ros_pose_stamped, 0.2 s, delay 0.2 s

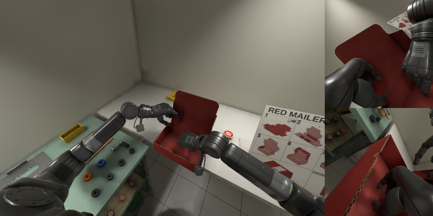R 451 59 836, 35 -4 -93, 16 99 2, 15, tips 13 27 122, 15 70 124, 6 43 68, -10 40 61, -21 40 55. L 503 152 946, 33 -43 -84, -51 66 -55, 20, tips 15 -21 124, 16 -70 125, 6 -44 74, -10 -41 66, -22 -39 59. Base. Head 22 38. Camera 90 34 1391, 71 30 -64, 38 -93 -1
right_pose: {position: {x: 0.4511, y: 0.0594, z: 0.8359}, orientation: {x: 0.079, y: 0.980, z: -0.005, w: 0.181}}
right_gripper: {position: 0.0149}
right_thumb: {thumb_x: 0.0126, thumb_y: 0.0269, thumb_z: 0.1224}
right_index: {index_x: 0.0149, index_y: 0.0701, index_z: 0.1237}
right_middle: {middle_x: 0.0060, middle_y: 0.0434, middle_z: 0.0681}
right_ring: {ring_x: -0.0098, ring_y: 0.0402, ring_z: 0.0606}
right_little: {little_x: -0.0207, little_y: 0.0401, little_z: 0.0547}
left_pose: {position: {x: 0.5031, y: 0.1522, z: 0.9464}, orientation: {x: -0.311, y: 0.907, z: -0.270, w: 0.091}}
left_gripper: {position: 0.0204}
left_thumb: {thumb_x: 0.0145, thumb_y: -0.0212, thumb_z: 0.1244}
left_index: {index_x: 0.0156, index_y: -0.0697, index_z: 0.1253}
left_middle: {middle_x: 0.0064, middle_y: -0.0436, middle_z: 0.0739}
left_ring: {ring_x: -0.0096, ring_y: -0.0407, ring_z: 0.0660}
left_little: {little_x: -0.0216, little_y: -0.0391, little_z: 0.0592}
base: {forward: 0.0000, left: 0.0000, turn_left: 0.000}
head: {pan: 0.386, tilt: 0.661}

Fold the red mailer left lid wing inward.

right_pose: {position: {x: 0.4507, y: 0.0559, z: 0.8258}, orientation: {x: 0.079, y: 0.981, z: -0.011, w: 0.175}}
right_gripper: {position: 0.0250}
right_thumb: {thumb_x: 0.0147, thumb_y: 0.0193, thumb_z: 0.1244}
right_index: {index_x: 0.0151, index_y: 0.0745, index_z: 0.1253}
right_middle: {middle_x: 0.0060, middle_y: 0.0434, middle_z: 0.0688}
right_ring: {ring_x: -0.0097, ring_y: 0.0411, ring_z: 0.0607}
right_little: {little_x: -0.0210, little_y: 0.0406, little_z: 0.0546}
left_pose: {position: {x: 0.5195, y: 0.1426, z: 0.9431}, orientation: {x: -0.324, y: 0.900, z: -0.273, w: 0.100}}
left_gripper: {position: 0.0226}
left_thumb: {thumb_x: 0.0144, thumb_y: -0.0209, thumb_z: 0.1244}
left_index: {index_x: 0.0147, index_y: -0.0745, index_z: 0.1253}
left_middle: {middle_x: 0.0063, middle_y: -0.0442, middle_z: 0.0735}
left_ring: {ring_x: -0.0096, ring_y: -0.0407, ring_z: 0.0661}
left_little: {little_x: -0.0214, little_y: -0.0393, little_z: 0.0592}
